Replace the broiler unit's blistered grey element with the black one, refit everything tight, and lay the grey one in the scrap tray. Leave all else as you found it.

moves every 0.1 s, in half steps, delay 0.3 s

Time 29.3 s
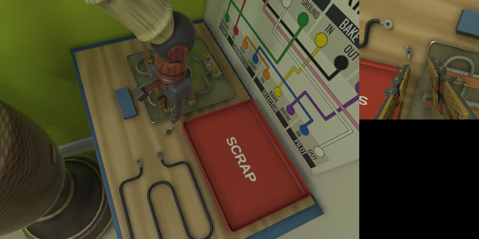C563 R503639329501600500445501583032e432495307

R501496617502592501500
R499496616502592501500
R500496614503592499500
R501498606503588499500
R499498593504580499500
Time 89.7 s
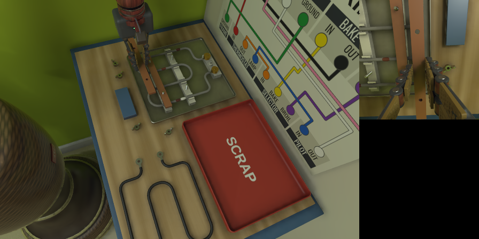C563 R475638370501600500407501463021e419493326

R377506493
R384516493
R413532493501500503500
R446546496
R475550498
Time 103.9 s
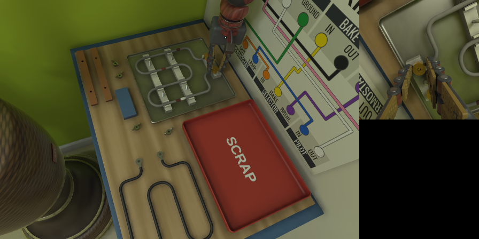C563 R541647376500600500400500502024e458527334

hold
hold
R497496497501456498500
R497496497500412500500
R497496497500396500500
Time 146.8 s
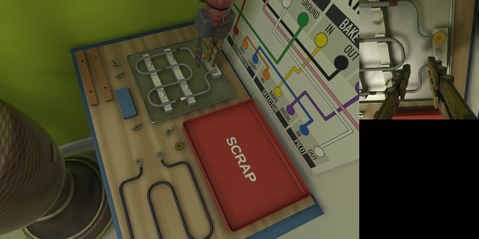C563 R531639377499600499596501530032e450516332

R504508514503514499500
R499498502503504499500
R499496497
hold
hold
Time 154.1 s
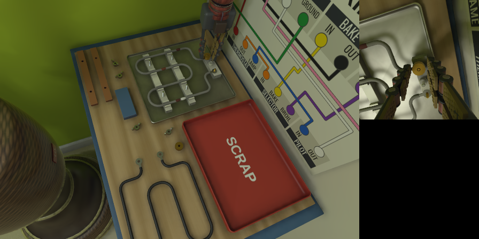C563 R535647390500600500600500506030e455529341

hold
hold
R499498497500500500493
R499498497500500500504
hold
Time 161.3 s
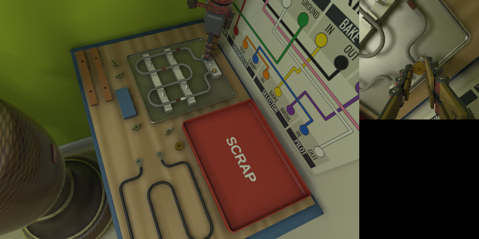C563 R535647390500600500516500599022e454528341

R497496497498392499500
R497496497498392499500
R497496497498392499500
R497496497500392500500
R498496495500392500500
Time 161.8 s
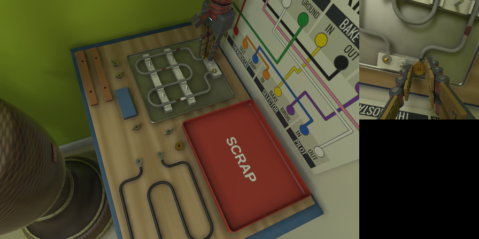C563 R535647390500600500432500573022e454528341

R498496495498392499500
R498496495498392499500
R498496495498392499500
R498496495500398500500
R499496496500430500500
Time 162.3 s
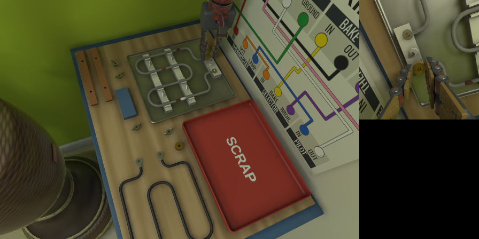C563 R535647391500600500402500481022e454528341

R499496496498466499510
R499496496498488499508
R499496496500498500500
hold
hold
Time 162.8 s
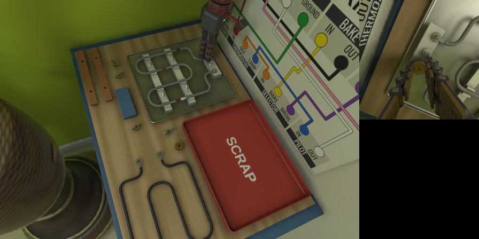C563 R535647391500600500440500420022e454528341

R498496499
R498496499500508500500
R499496497500546500500
R499496497500588500500
R497490497500608500500
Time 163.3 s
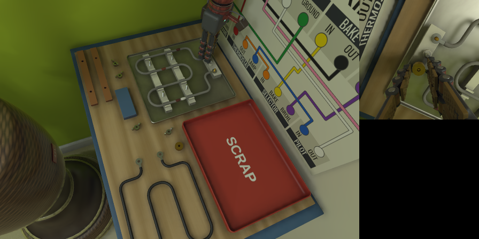C563 R535647390500600500441500420030e455528341

R497484497501612498500
R499476497501614498500
R497476497502614501500
R499484497502612501500
R499494497500612500500
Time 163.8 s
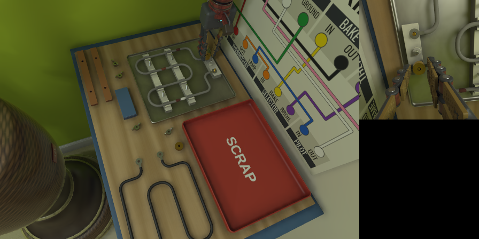C563 R535646390500600500402500482030e454527341

R499496497500612500500
R499496497502612501500
R497496497502612501500
R497496497500612500500
R497496497500612500500
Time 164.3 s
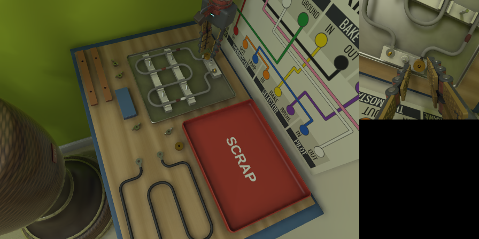C563 R535643390500600500436500577030e454526341

R499498497503612499500
R499504497503612499500
R499510497500612500500
R499514497500612500500
R499514497502612501500
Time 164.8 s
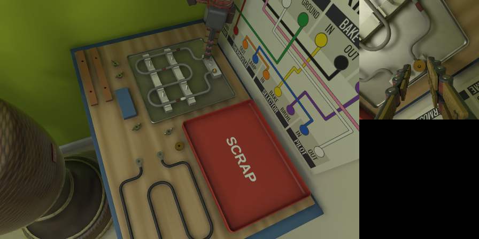C563 R535643390500600500535500594030e454526341

R497506497502612501500
R497498497500606500487
R497496497501572498500
R498496499501534498500
hold
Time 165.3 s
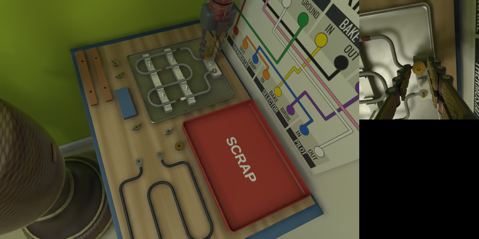C563 R535647390499600500599501516030e455528341

R499496497500502500500
hold
hold
hold
R499496496500500500493
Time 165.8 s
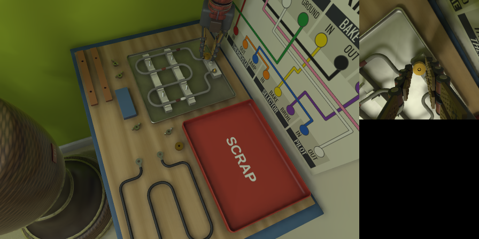C563 R535647390500600500598500482023e454528341

R499496496500500500504
hold
hold
R499496497500454500500
R499496497500406500500
R499496497500388500500
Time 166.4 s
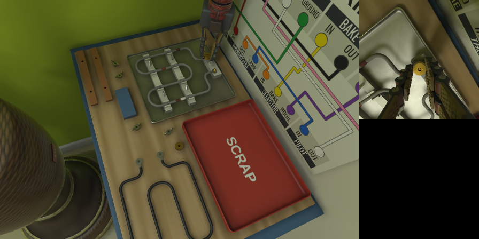C563 R535647390500600500598500482022e455528341

R499496497500388500500
R499496497500388500500
R499496497500388500500
R499496497500388500500
R499496497500386500500
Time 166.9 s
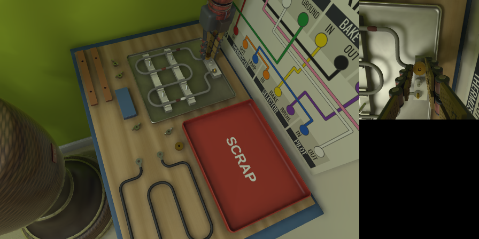C563 R535647390500600500584500554022e455528341

R499496497498386499500
R498496499498388499500
R498496499500388500500
R498496499500388500500
R496496499500388500500
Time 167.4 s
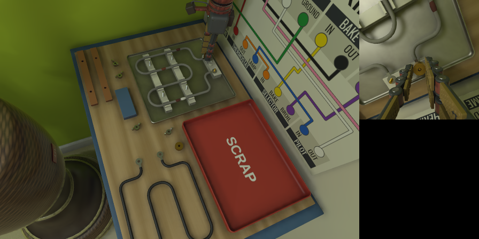C563 R535647390500600500494500600022e455528341

R496496499500388500500
R496496499500388500500
R496496499500388500500
R497496497500388500500
R497496497500386500500
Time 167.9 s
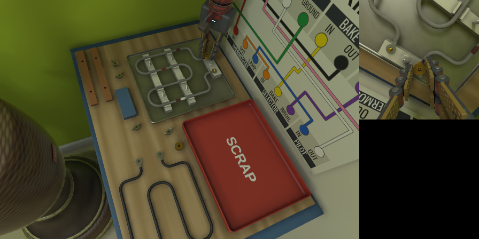C563 R535647390500600500411500545022e455528341

R497496497498386499500
R497496497498394499500
R497496497500430500500
R497496497500466500510
R497496497500488500508
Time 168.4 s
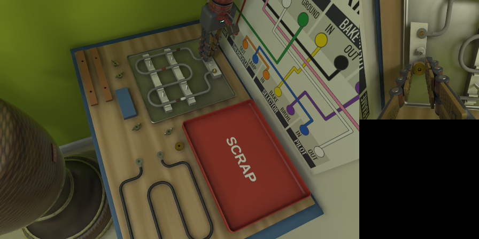C563 R535647390500600500417500444022e455528341

hold
hold
hold
R499496497
R499496497500508500500
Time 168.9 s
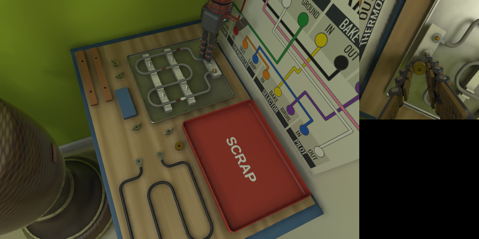C563 R535647390500600500441500419026e454528341

R499496497500546500500
R499496497502588501500
R497490497502608501500
R497484497500612500500
R499478497500612500500
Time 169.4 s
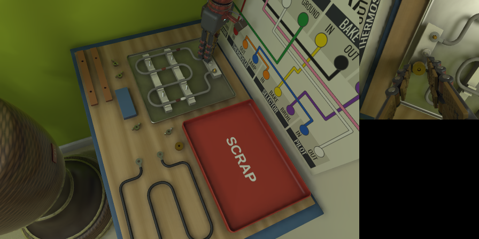C563 R535647390500600500430500429030e455528341

R499478497500612500500
R499482497500614500500
R497492497500614500500
R499496497500612500500
R499498497503612499500
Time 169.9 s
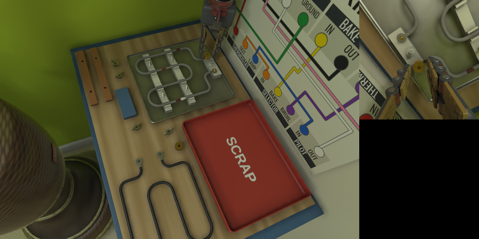C563 R535643390500600500403500524030e454526341

R499496497503612499500
R497496497500612500500
R499494497500612500500
R499498497502612501500
R497504497502612501500
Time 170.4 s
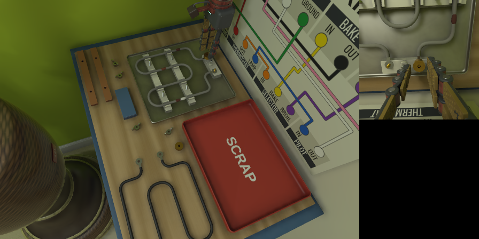C563 R535643390500600500473500596030e454526341

R497512497500612500500
R499514497500612500500
R499512497503612499500
R499506497503612499500
R497498497500606500487
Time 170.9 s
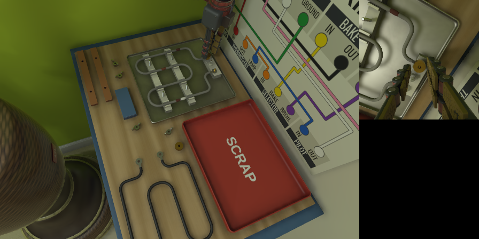C563 R535645390500600500570501571030e454527341

R497496497500572500500
R498496499500534500500
hold
R499496497500502500500
hold
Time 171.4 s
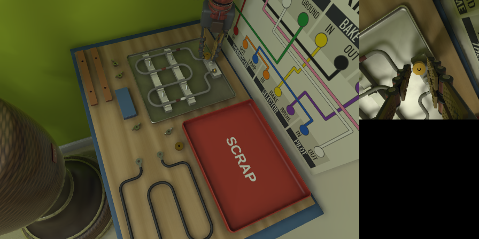C563 R535647390500600500599500487030e455528341

hold
hold
R497496497501500498493
R497496497501500498504
R497496497500500500500
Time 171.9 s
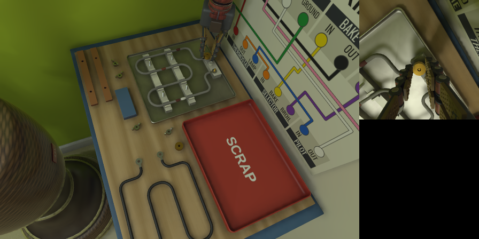C563 R535647390500600500598500482023e455528341

hold
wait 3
R499496497500454500500
R499496497500408500500
R499496497500392500500
R499496497500392500500
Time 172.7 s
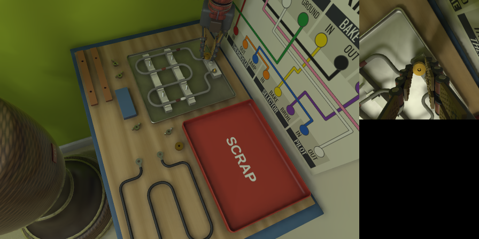C563 R535647390500600500598500482022e454528341

R499496497500390500500
R499496497498390499500
R499496497498390499500
R499496497500390500500
R499496497500390500500
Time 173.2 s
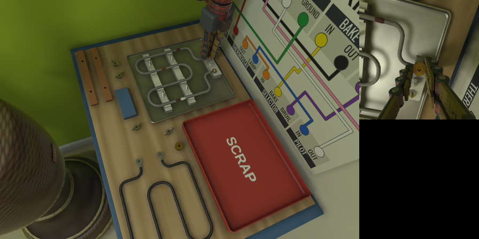C563 R535647390500600500572500569022e455528341

R499496497500390500500
R499496497500390500500
R499496497498390499500
R499496497498390499500
R498496499500390500500
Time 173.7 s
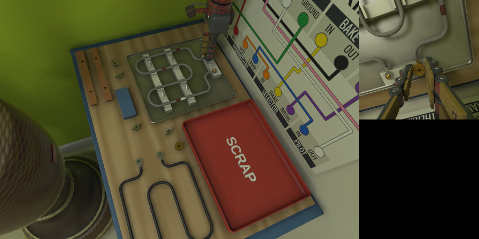C563 R535647390500600500478500598022e455528341

R498496499500390500500
R499496497500390500500
R499496497501390498500
R497494497501398498500
R497494497500430500500
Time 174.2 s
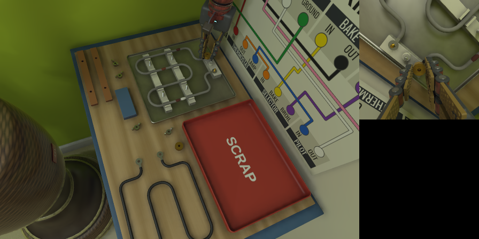C563 R535647390500600500405500532022e455528341

R499496497500466500500
R499496497
R497492497500498500500
R497490497
hold
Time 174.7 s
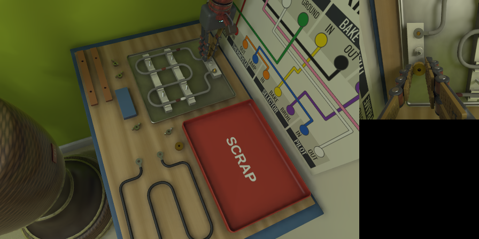C563 R535647390500600500409500459022e455528341

hold
hold
R499476497
R496454494
R484450473
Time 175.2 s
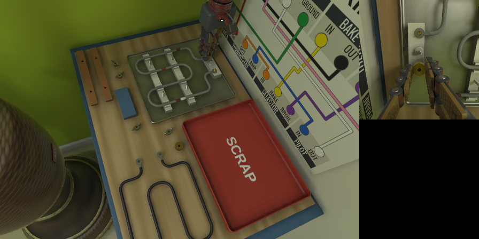C563 R535646390500600500409500458022e454528341

R469462449500502500500
R453478422
R444490402
R438496393499502502500
R438496393
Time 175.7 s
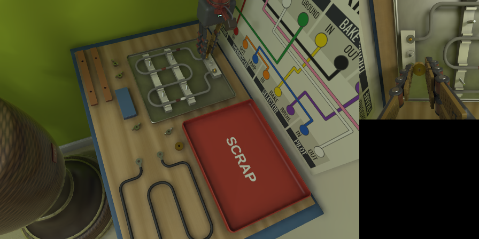C563 R531637383501600500409501459022e450519337

R437498395497502501500
R437498395497502501500
R440496394
R440496394499502502500
R438500393
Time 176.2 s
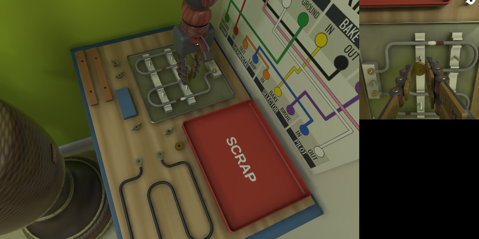C563 R514637355501600501408501461022e439503322

R437502395497502501500
R441514398497502501500
R444528406
R461546431
R479554458
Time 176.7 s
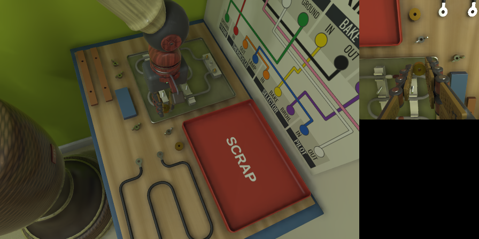C563 R498638327500600501407501462022e428493308

R491548482
R496534494
R498520499501502498500
R496512499501502498510
R496506499
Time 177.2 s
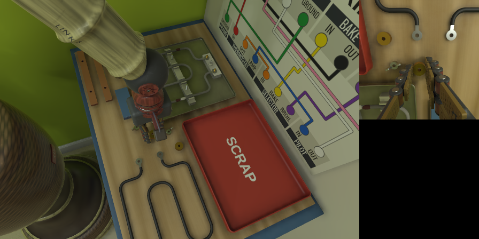C563 R490650314499600500407499463022e430495302

R498502499
hold
hold
Re516502502
R499498497
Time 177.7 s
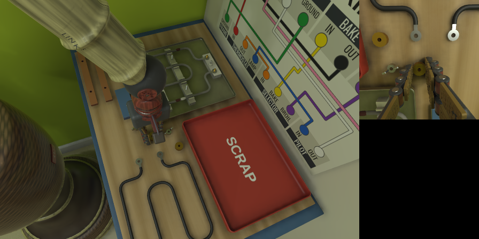C563 R490654314500600500407500463023e432497303

hold
hold
hold
R498476499
R499454502500504500540
R503440516500526500540
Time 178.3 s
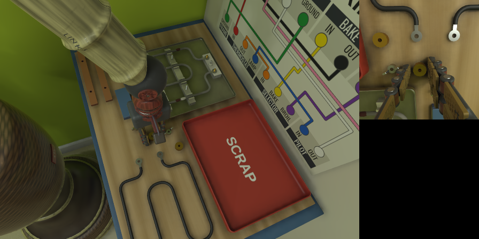C563 R490654314500600500407500463032e432497303

R504442536500552500540
R514456569500572500540
R520472598502580501540
R522488612502584501540
R523494614502586501540
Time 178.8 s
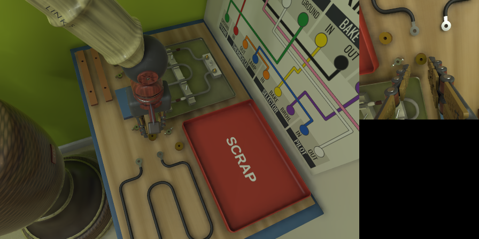C563 R491643318500600500402500482032e426492304

R519496613502586501540
R521496609503584499533
R520498600503580499500
R515498588502572501500
R512502562503552499500
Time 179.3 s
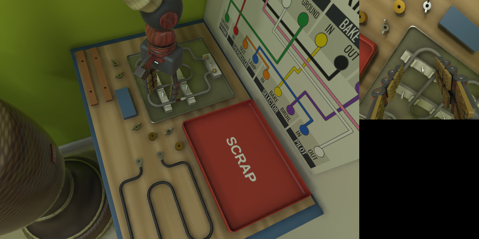C563 R497640347500600499418500557064e429495317

R505508534503532499500
R500506511503516499500
R501498503
R501496498502500501500
R499498497502500501500
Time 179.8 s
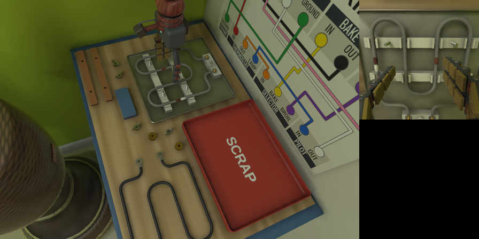C563 R501641368500600499461501592088e433501328

hold
hold
R499512497
R499528497
R497536497
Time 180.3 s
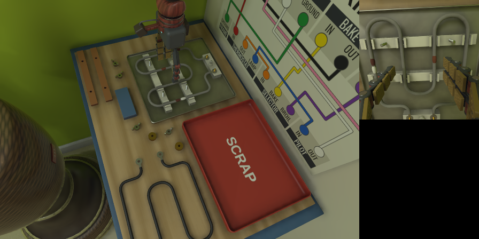C563 R501641368500600500463500593088e434501328

R499532497500500500481
R499522497
R499510497
hold
hold
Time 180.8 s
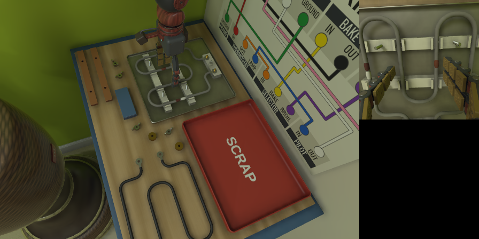C563 R501649368500600500463500593088e437506330

hold
R499498497
hold
hold
R499466497500500500493
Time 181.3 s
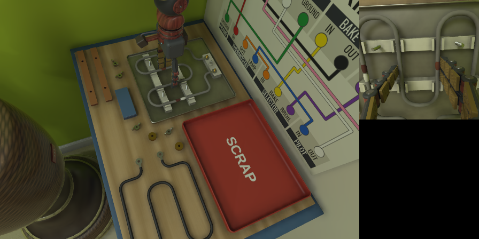C563 R501650368500600500463500593076e437506330

R500438494500498500500
R513426481501484498500
R525440460500466500500
R547462434500456500500
R564480415500452500500
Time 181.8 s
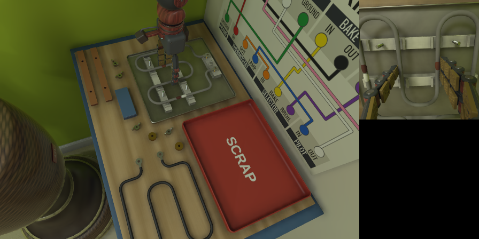C563 R502643368500600500461500592075e434501327

R570494404500450500500
R571494402499448497500
R568496403499448497500
R568492403499448497500
R568494403499448497500
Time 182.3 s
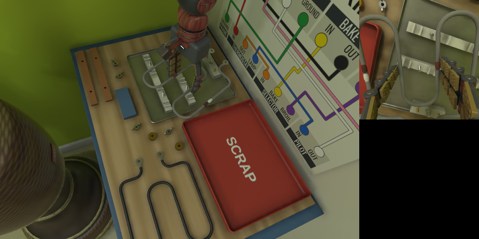C563 R515636350499600501429499570075e439501318

R568494403499448497500
R568496403499450497500
R571496402499450497500
R568496403498448499500
R568494405499448497500
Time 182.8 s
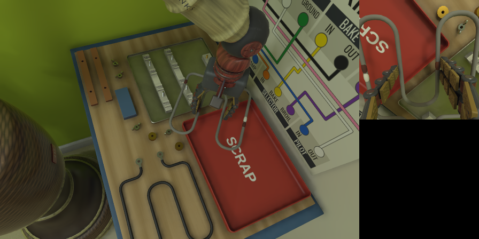C563 R534636325499600500404499528075e449506307

R562494414499452497500
R554494426501458498500
R538496446501470498500
R525496466499482497500
R509494486498490499500
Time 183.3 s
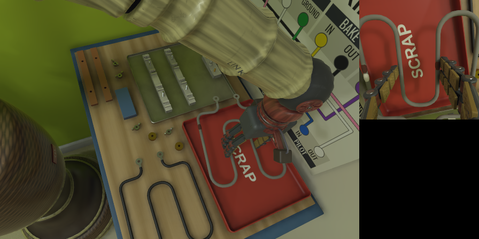C563 R553636299499600500402499480075e460516295

R501492498
hold
hold
hold
hold
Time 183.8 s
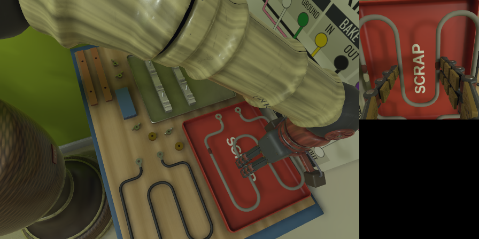C563 R559636290499600500407499463075e464520290

hold
R496494505
hold
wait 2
R493514502
R490536503501502498500
